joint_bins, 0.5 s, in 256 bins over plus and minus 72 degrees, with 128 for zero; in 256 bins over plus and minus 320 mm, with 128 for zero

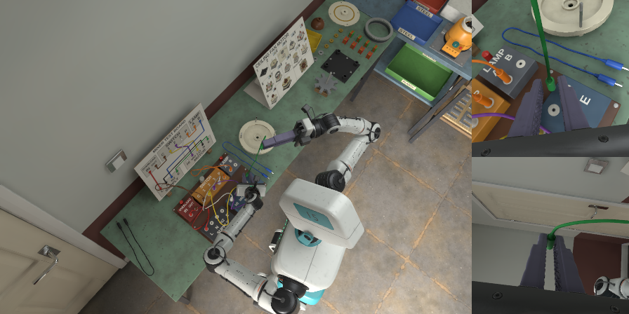R joints 117 109 -63 141 131 -37 90, 330 -207 590, 71 70 1, 0 0 -100, 11. L joints 70 -5 -105 92 30 -48 55, 382 -258 70, 35 -63 -70, -90 -42 -7, 23. Torso joints 382. Base. Camera 245 379 1825, 12 -37 -92, -91 -41 5

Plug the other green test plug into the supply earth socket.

128 128 128 128 128 128 128 1 128 127 128 126 128 129 127 0 128 128 128 128
